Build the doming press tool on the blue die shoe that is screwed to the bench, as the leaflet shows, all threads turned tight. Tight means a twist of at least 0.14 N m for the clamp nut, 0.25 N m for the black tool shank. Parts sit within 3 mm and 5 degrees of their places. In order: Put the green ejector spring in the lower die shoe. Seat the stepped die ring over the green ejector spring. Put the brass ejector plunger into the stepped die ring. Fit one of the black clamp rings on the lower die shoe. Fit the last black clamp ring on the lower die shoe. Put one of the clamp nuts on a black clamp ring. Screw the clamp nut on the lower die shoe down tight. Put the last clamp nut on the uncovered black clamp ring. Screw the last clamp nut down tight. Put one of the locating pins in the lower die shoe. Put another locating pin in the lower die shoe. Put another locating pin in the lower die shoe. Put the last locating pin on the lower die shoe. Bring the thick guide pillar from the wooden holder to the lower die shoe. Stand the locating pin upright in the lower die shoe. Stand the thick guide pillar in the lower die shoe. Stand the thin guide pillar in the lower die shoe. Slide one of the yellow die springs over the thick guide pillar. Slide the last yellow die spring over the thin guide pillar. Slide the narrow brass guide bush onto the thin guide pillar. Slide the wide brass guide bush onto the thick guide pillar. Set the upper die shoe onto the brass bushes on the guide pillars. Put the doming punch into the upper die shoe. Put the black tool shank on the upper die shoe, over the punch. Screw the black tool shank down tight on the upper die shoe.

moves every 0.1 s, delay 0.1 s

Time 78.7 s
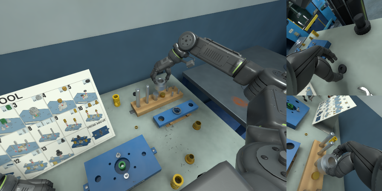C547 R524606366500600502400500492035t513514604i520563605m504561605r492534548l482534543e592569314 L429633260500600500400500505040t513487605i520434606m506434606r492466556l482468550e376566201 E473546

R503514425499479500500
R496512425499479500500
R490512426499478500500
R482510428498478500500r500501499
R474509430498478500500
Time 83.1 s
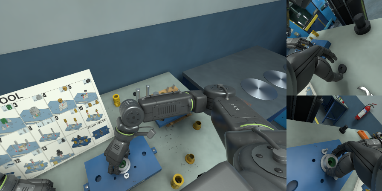C547 R484630287501600499446500416037t512513605i521563606m506562606r491536547l482535543e566588322 L429633261500600501400500505040t513487605i520434606m506434606r492466556l482468550e377566201 E473546

Rt500499500i500502500m500502500
Rt500498500i500502500m500502500
Rt500495500i499506500m500506500r500500502l500500501
Rt500497500i499505500m500504500r500499503l501498503
Rt500499500i499501500r500499506l500498504
R500499499t500501500r500499505l500499502
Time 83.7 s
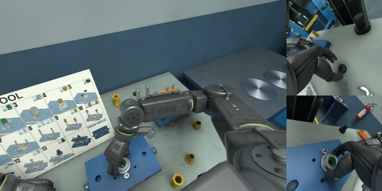C547 R484630287501600499446500416048t512508605i520570606m506569606r491535550l482534545e566588322 L429634261500600501400500505040t513487605i520434606m506434606r492466556l482468550e377566201 E473546

Rr500500503l500500501
R500498499t500501500r500500502l501500501
R501492499
R501482499500501500500l500500501
R505473503500506500500r500500501l500500501
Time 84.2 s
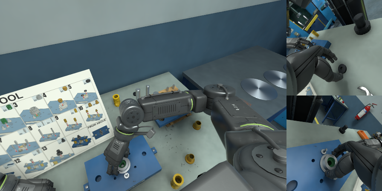C547 R484629287501600499446500416047t512509605i520569606m506569606r491534554l482533548e566588322 L429633261500600501400500505040t513487605i520434606m506434606r492466556l482468550e377566201 E473546

R511468510500513500500l500500501
R522471522500519500500l500500501
R533481533500522500500l500500501
R542491543500524500500
R546498548500524500500r500499500l501500501
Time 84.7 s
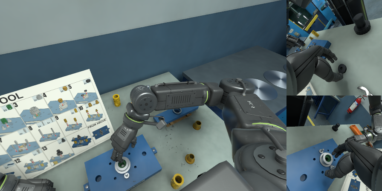C547 R491619294500600499430500429047t512509605i520569606m506569606r491534555l482533549e576581321 L429634261500600501400500505040t513487605i520434606m506434606r492466556l482468550e377566201 E473546

R548501550500525500500
R548502551501524500500
R548502552501524499500
R547502554501524499500
R544501556501524499500
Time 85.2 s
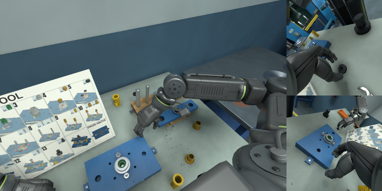C547 R509619315500600499410500456047t512509605i520569606m506569606r492533555l482533550e599571309 L429633261500600501400500505040t513487605i520434606m506434606r492466556l482468550e376566201 E473546

R541500557501524500500
R535499558501524500500
R530498558500524500500
R523497558500525500500
R517495558501525500500
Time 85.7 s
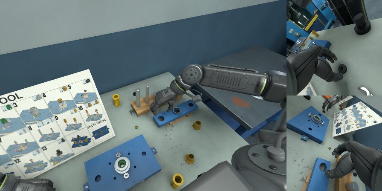C547 R525619338500600499401500489047t512509605i520569606m506569606r492533555l482533550e607564301 L429633261500600501400500505040t513487605i520434606m506434606r492466556l482468550e376566201 E473546

R511494559501525499500e491501511
R507493562501525499500e485506516
R504496562501524499500e481509519
R502503558501524500500e481511518
R501514545501522500500 L500500499
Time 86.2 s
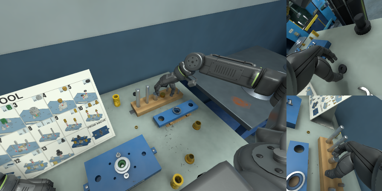C547 R529618362500600499403500523047t512509605i520569606m506569606r492533555l482533550e604566305 L429634261500600501400500505040t513487605i520434606m506434606r492466556l482468550e376566201 E473546

R500523528501518500500
R499523513502513500500
R499517504
hold
hold
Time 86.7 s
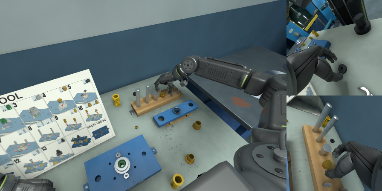C547 R530625372500600500409500542047t512509605i520569606m506569606r492533555l482533550e600569308 L429633261500600501400500505040t513487605i520434606m506434606r492466556l482468550e376566201 E473546

hold
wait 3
Lt500501500i499499500m499501499
Lt500506501i498493501m499510495
Lt500514501i496485501m499520483
Lt500519499i495481499m500524469
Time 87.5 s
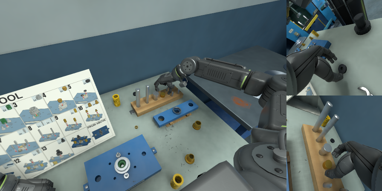C547 R530625372500600501410500543047t512509605i520569606m506569606r492533555l482533550e599569308 L429633261500600501400500505041t513489605i519432606m505438604r492466556l482468550e376566201 E473546

Lt500517497i495485497m500518468
Lm501508479
hold
Lm500501495
Lm500500496
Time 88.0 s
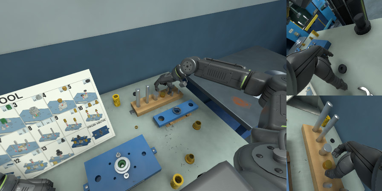C547 R530625372500600501410500543047t512509605i520569606m506569606r492533555l482533550e599569308 L429633261500600501400500505060t512510603i513411604m505464566r492466556l482468550e376566201 E473546

hold
hold
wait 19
R500502500t500502500i500499500m500498500 L500506499t500494502i499501501
R501505500t500505500i500495500m500494500 L500512499t500490499i499507501
R501510500 L501516499t500486494i499511496
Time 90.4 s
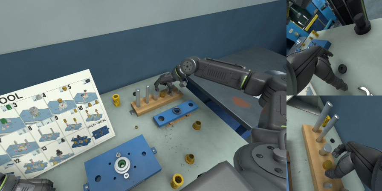C547 R530625372500600501410500543046t512510605i520568606m506568606r492533555l482533550e599569308 L429634261500600501400500505059t512510603i513412604m505464563r492466556l482468550e376566201 E473546

R501513500t500504500i500495500m500494500 L501515499t500487488i500514489e500502508
R500511500t500504500i500494500m500494500 L500510499t501490488i501512487e500500507
Rt500504500i500494500m500494500 L500505500500500500500t500495493i501509491e500500505
R500502499t500504500i500494500m500494500 Lt500496497i500503497
Rt500505500i500494500m500494500 Li500502499
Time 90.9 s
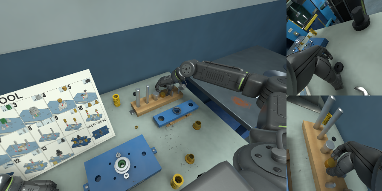C547 R530629373500600500410500543030t513516605i520560606m506559606r492533555l482533550e599571309 L429639261500600500400500505030t513491592i513432592m505464563r492466556l482468550e376567203 E473546

Rt500505500i500494500m500494500
Rt500506500i500494500m500494500
Rt500503499i500498499m500498499 Lt501498499i500501500
Rt501508498i500497499m499497498r500500499l500500499
Rt501511497i499496498m499496497r500500497l500500498 Lt500499500
hold
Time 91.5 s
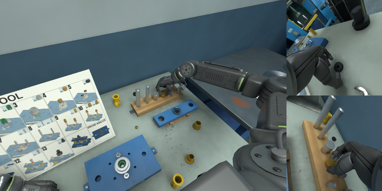C547 R530630373500600501410500543020t513520605i520554606m505553606r492533555l482533549e599571309 L429639261500600500400500505025t513487590i513434591m505464563r492466556l482468550e377567203 E473546

Ri499494498m500494498l501500498
Rr500500498l501501498
R500497499r500500498
R500494499
R500489499t500511498m500495498r500500498l500500498
R500485499500499500500
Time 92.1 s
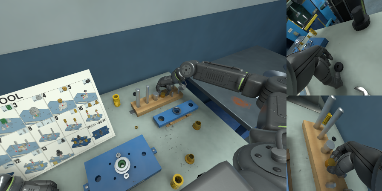C547 R530629373500600500410500543020t513520604i520553605m505552605r492533551l483534546e599571309 L429639261500600500400500505025t513487590i513434591m505464563r492466556l482468550e377567203 E473546

R500477498500496500500
R500469495500491500500r500501498l500501498
R500463488500485500500
R500464478500481500500
R499472466500478500500
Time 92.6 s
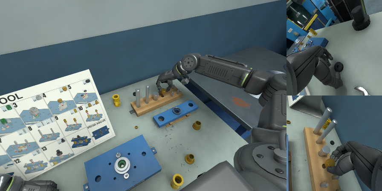C547 R530620371500600500406500535020t512521605i520553605m506552605r492534548l482534543e600568308 L429639261500600500400500505025t513487590i513434591m505464563r492466556l482468550e377567203 E473546

R498484454499477500500t501511498r500501499
R497495445499476500500
R496503440499476500500
R493507438499475500500
R489508438499475500500
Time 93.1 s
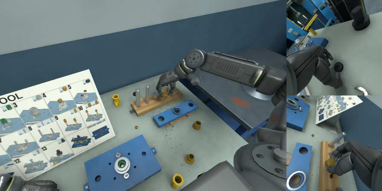C547 R529614355500600501400500505020t512521605i520553605m506552605r492535547l482535543e605564304 L429639261500600500400500505025t513487590i513434591m505464563r492466556l482468550e376567203 E473546

R483507439499475500500
R478506439499476500500
R472505440499476500500
R467504440499476500500
R461502441499476500500e478516521
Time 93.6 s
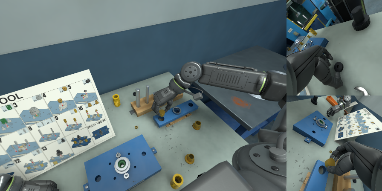C547 R521617331500600501404500472020t512521605i520553605m506552605r492535547l482535543e606565302 L429639261500600500400500505025t513487590i513434591m505464563r492466556l482468550e376567203 E473546

R458501443499477500500
R455500445500477500500
R454499446500477500500
R454499447500477501500
R454499447499476501500
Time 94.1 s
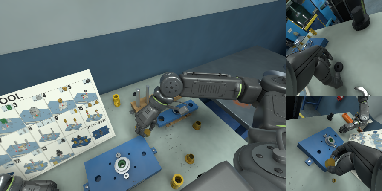C547 R504618309501600501418501443020t512521605i520553605m506552605r492535547l482535543e594573312 L429639261500600500400500505025t513487590i513434591m505464563r492466556l482468550e377567203 E473546

R455499448499477501500e436522527
R458501451500478500500t502511497i499495499r499501500
R468507462500482500500
R479513475500486500500
R490512487
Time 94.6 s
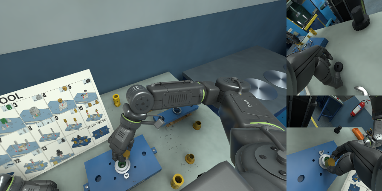C547 R487618290501600500440501420020t513521605i520554606m506552605r491536547l482535543e571581323 L429639261500600500400500505025t513487590i513434591m505464563r492466556l482468550e377567203 E473546

R497508494500496501500
hold
hold
hold
hold
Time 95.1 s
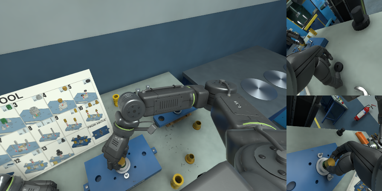C547 R484622287500600500446500416020t513521605i520554606m506552605r491536547l482535543e566584323 L429639261500600500400500505025t513487590i513434591m505464563r492466556l482468550e377567203 E473546

R500502499
R499505499
R499507499
R500506499
R501505499
R501505499
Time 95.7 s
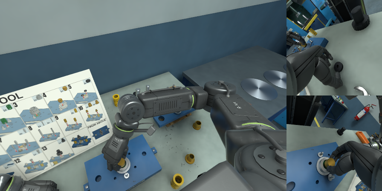C547 R483624286500600500446500416020t513521605i520554606m506552605r491536547l482535543e566585323 L429639261500600500400500505025t513487590i513434591m505464563r492466556l482468550e377567203 E473546

R501506500
R501507500
hold
Rt499511498m500496499
hold
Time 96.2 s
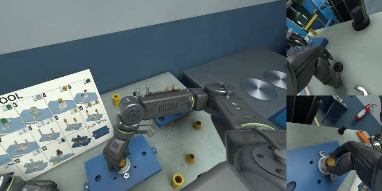C547 R483627287500600500446500416020t513521605i520554606m506552605r491536547l482535543e566586322 L429639261500600500400500505025t513487590i513434591m505464563r492466556l482468550e377567203 E473546

R501500499
hold
hold
hold
Rt501508498i499496499m500496499 L501508498t500498500i500503500
Rt500503500i500499500m500499500 L501515498t501496500i501505500
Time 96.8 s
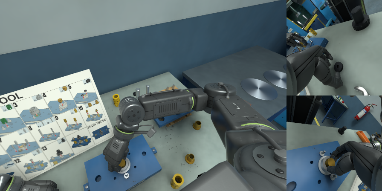C547 R484627286500600500446500416020t512521605i520554606m506553606r491536547l482535543e566586322 L429639261500600500400500505025t513487590i513434591m505464563r492466556l482468550e377567203 E473546

Rt500499500i500501500m500501500 L501515498t501496500
R501497500t500499500i500501500m500502500 Lt501497500i501505500
R501488500t500499500i500502500m500502500 Li500505500
R501477501500502500500t500498500i500503500m500503500 Lt500498500
R499464508500507500500t500494500i500507500m500508500r500500501l500500502 Lt500497500i500504501
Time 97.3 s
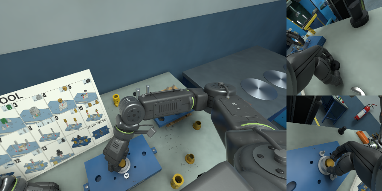C547 R484626287500600500446500416023t512519605i520555606m506554606r491536547l482535543e566586322 L429643261500600500400500505017t514483590i514442591m505464563r492466556l482468550e377569204 E473546

R498457519500512500500t500492499i500510499m500511499r500498505l500499503 Lt500496500i500504501
R496463536500516500500t501496499r500499504l500499505 Lt501499501i500499501
R495477551500517500500i500504500 Lt500498500i500501500m500500499r500500499
R493493562500516500500r500500502 Lt501496499i501504499m500500497r500500498l500500498
R493503567500515500500l500500501 Lt501495498i501506498r500500497
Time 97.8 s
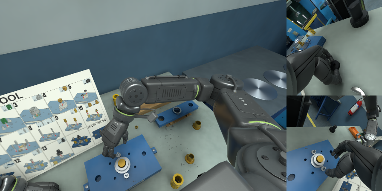C547 R482612296500600500434500425040t513513604i520566605m506566605r491535552l482534548e568579324 L429643261500600500400500505014t514480590i514444591m505464562r492466555l482468550e377569204 E473546

R493508569500514500500m499500500r500500502l500500501e501496501 Lm500500497l501500498
R493510569500514500500 Lt501494498i501507498m500500497r500500498l501499498
R493511570501514500500r500500502l501500501 L500498498r500500498
R494511569501514500500 L500494499m500500497r500500498l500500498
R495511569501513500500 L502487499
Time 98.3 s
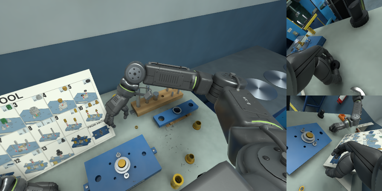C547 R480614323500600499420500440041t513513604i520566606m505566605r491535554l481534549e568578325 L429643261500600500400500505012t514479590i515444591m505463557r492466552l483467547e377569204 E473546

R498510569501513500500r500499501l500499501e484492506 L506480501500499500500t500495498i501508497m500500498r500500498l500500498
R501508569502513500500e483488507 L520477505500497500500m500500498r500500498
R506506570502514500500 L536476511500496500500
R512504569502516500500 L551478515500494500500
R518502568501517500500 L559479518500494500500m500499499r500499499l500499499e502501545
